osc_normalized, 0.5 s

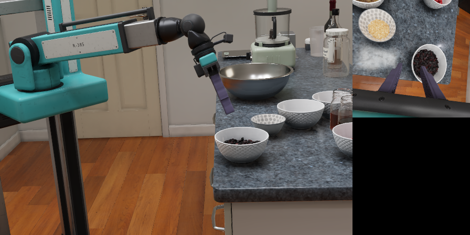R 721 266 121, 45 6 -89, 69 -65 31, 51. Camera 1770 -790 573, -74 60 -30, 65 76 -6

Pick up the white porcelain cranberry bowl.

[0.174, 0.019, -0.285, 0.000, 0.000, 0.000, 0.21]
